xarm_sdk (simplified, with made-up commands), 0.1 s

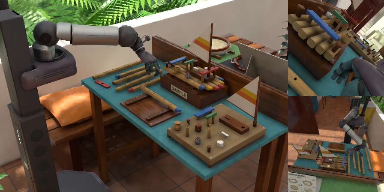R 611 -39 79, 2 -14 -99, 19 -97 14, 33, tips 15 23 124, 24 71 125, 6 70 125, -10 40 66, -21 39 59. Base. Camera -476 -1471 986, 50 70 -50, 80 -59 -3
arm.set_servo_cartesian([611.2, -39.1, 79.2, 171.9, 0.4, 11.2])
arm.set_gripper_position(288)
arm.move_thumb(14.9, 23.0, 124.3)
arm.move_index(23.8, 70.7, 125.2)
arm.move_middle(6.4, 70.4, 125.2)
arm.move_ring(-10.2, 40.3, 66.0)
arm.move_little(-21.3, 39.4, 59.2)
base.move(0.0, 0.0, 0.0)

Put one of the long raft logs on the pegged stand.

arm.set_servo_cartesian([644.9, -12.9, 63.3, 171.7, 0.0, 0.2])
arm.move_thumb(15.1, 23.3, 124.4)
arm.move_index(23.8, 70.8, 125.1)
arm.move_middle(6.4, 70.4, 124.5)
arm.move_ring(-10.3, 40.4, 66.2)
arm.move_little(-20.7, 38.8, 58.6)
base.move(0.0, -0.2, 0.0)
